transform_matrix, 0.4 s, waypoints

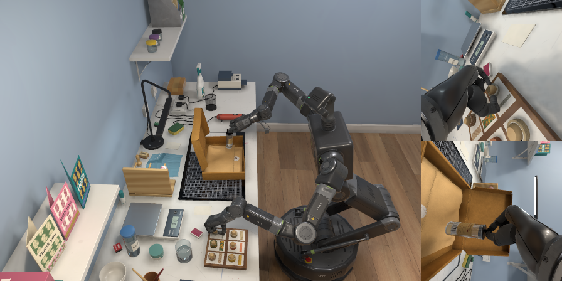R 553 -170 207, 73 -34 -60, 53 83 17, 0, tips 16 40 124, 17 52 126, 6 45 64, -10 43 57, -22 42 52. L 615 406 26, 8 24 -97, -96 27 -1, 16, tips 17 -25 107, 17 -67 108, 7 -45 63, -10 -43 56, -22 -42 51. Base. Camera 494 1442 1436, 8 -78 -63, -100 -7 -5
right matrix: -0.439 0.526 0.729 0.553 0.439 0.833 -0.336 -0.170 -0.784 0.173 -0.596 0.207; gripper: 0.000; thumb: 0.016 0.040 0.124; index: 0.017 0.052 0.126; middle: 0.006 0.045 0.064; ring: -0.010 0.043 0.057; little: -0.022 0.042 0.052
left matrix: -0.256 -0.964 0.075 0.615 -0.934 0.266 0.237 0.406 -0.249 -0.010 -0.969 0.026; gripper: 0.016; thumb: 0.017 -0.025 0.107; index: 0.017 -0.067 0.108; middle: 0.007 -0.045 0.063; ring: -0.010 -0.043 0.056; little: -0.022 -0.042 0.051
base: 0.000 0.000 0.000

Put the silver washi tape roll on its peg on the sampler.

right matrix: -0.441 0.527 0.727 0.553 0.446 0.831 -0.332 -0.170 -0.779 0.178 -0.601 0.207; thumb: 0.017 0.048 0.122; index: 0.018 0.045 0.123; middle: 0.006 0.045 0.063
left matrix: -0.264 -0.962 0.073 0.615 -0.930 0.274 0.247 0.406 -0.257 -0.002 -0.966 0.018; gripper: 0.001; thumb: 0.017 -0.027 0.105; index: 0.018 -0.062 0.106
